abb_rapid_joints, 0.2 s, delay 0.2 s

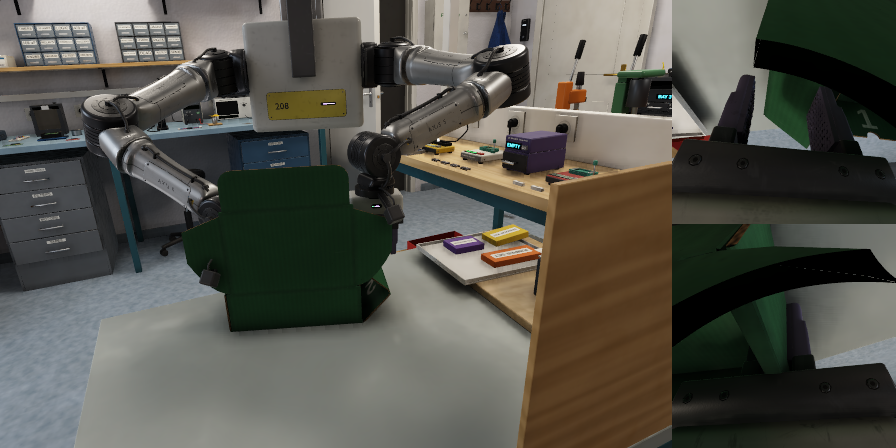R joints 76 27 -109 87 78 -64 62, 531 -133 24, 1 0 -100, 3 -100 0, 9. L joints 86 31 -108 97 83 -71 69, 522 134 116, 0 0 -100, 3 -100 0, 49. Torso joints 337. Camera 1248 67 429, -94 -1 -34, 1 100 -5
T_ROB_R: MoveAbsJ [76.4,27.4,-109.2,86.6,77.9,-64.2,62.1], vmax, fine, tool0;
T_ROB_R: g_MoveTo 9.0;
T_ROB_L: MoveAbsJ [85.6,31.4,-107.7,96.8,83.5,-70.7,69.1], vmax, fine, tool0;
T_ROB_L: g_MoveTo 49.5;
Set_torso [337.3];

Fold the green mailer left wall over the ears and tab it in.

T_ROB_R: MoveAbsJ [75.9,27.1,-109.3,86.2,77.9,-63.9,62.0], vmax, fine, tool0;
T_ROB_R: g_MoveTo 0.0;
T_ROB_L: MoveAbsJ [83.0,25.8,-107.1,93.0,82.2,-70.3,71.5], vmax, fine, tool0;
T_ROB_L: g_MoveTo 80.5;
